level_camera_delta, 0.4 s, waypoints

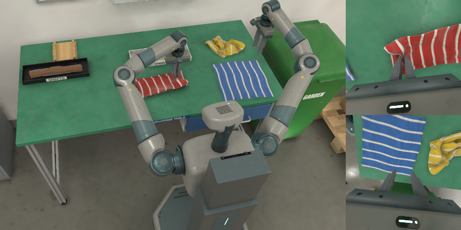R 529 1175 1377, 0 100 0, -24 0 97, 50. L 79 1285 1249, 1 100 0, -97 1 -24, 9. Base. Camera 2195, 4 80 60, 100 -5 0

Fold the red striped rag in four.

R500500500 L475458494502500493496 B500500500
